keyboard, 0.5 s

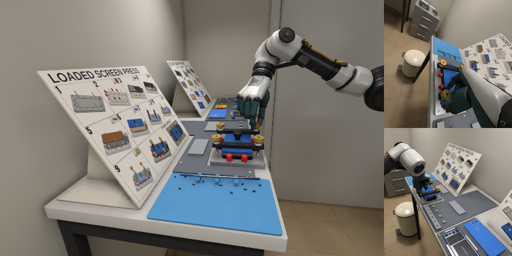R 182 178 566, 0 100 -1, -67 0 -74, 12, tips 16 27 124, 15 66 126, 7 43 74, -10 40 66, -21 39 60. Base. Camera 240, -2 31 95, 100 6 0

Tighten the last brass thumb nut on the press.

> a1 e31 x12 thumb 2 19 -7 index 3 -19 -8 middle 0 0 -4 ring 0 0 -4 little 1 0 -4
